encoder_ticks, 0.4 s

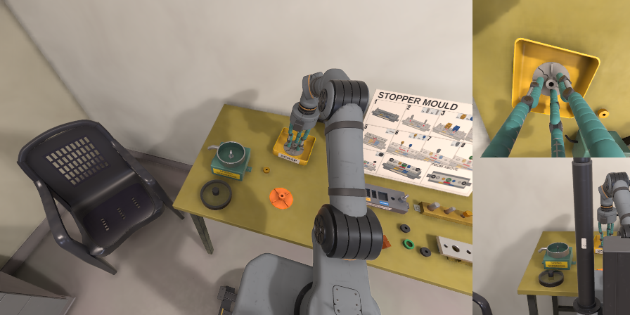R joints -4 -9 56 69 -18 65 -140, 672 121 871, 0 0 -100, -69 -73 0, 34. Torso joints 760. Base. Camera 11 190 1586, 58 18 -80, 29 -96 0
1998,1944,2680,2836,1845,2784,449,34,760,0,0,2048

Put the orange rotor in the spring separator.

1998,1943,2659,2839,1839,2806,443,34,760,0,0,2048
